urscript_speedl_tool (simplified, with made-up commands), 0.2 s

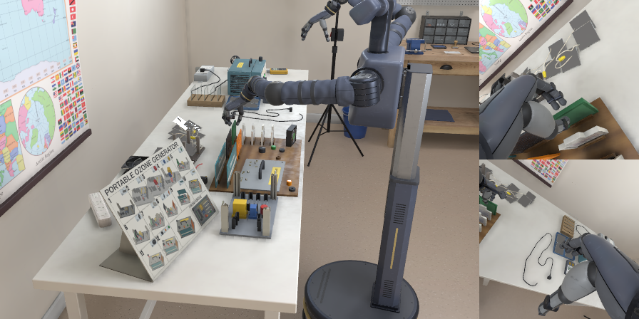R 360 468 2368, 0 100 0, -95 0 32, 96, tips 15 -12 123, 21 106 124, 4 106 125, -13 107 122, -28 104 102. L -30 807 2140, 0 100 0, 99 0 -14, 19, tips 15 -30 124, 23 -64 125, 6 -64 125, -10 -40 66, -21 -39 59. Base. Camera 909, 0 42 91, 100 0 0

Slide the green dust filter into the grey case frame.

right: speedl(in_tool([0.000, 0.000, 0.000, 0.00, 0.00, 0.00]), a=5)
right: rq_move(0)
right: set_thumb([0.000, 0.000, 0.000])
right: set_index([0.000, 0.000, 0.000])
right: set_middle([0.000, 0.000, 0.000])
right: set_ring([0.000, 0.000, 0.000])
right: set_little([0.000, 0.000, 0.000])
left: speedl(in_tool([0.002, 0.003, 0.032, 0.00, 0.00, 0.00]), a=5)
left: rq_move(254)
left: set_thumb([0.002, -0.027, -0.008])
left: set_index([-0.003, 0.020, -0.006])
left: set_middle([0.001, 0.019, -0.008])
left: set_ring([0.000, 0.000, -0.005])
left: set_little([0.000, 0.000, 0.000])
set_base([0.000, 0.000, 0.00])
